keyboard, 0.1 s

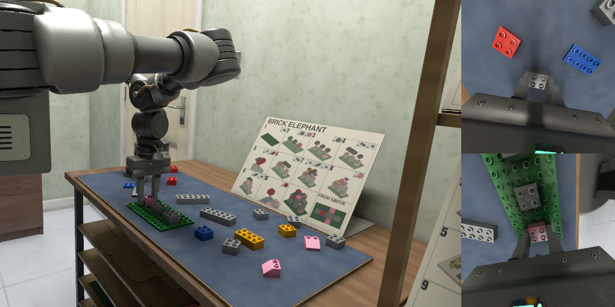R -207 312 841, -1 100 1, -75 0 -66, 31. L -257 318 1085, 1 100 0, -88 1 -47, 31. Base. Camera 1127, 2 19 98, 100 -8 0

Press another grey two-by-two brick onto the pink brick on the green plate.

R> r2 z15 L> a1 x30
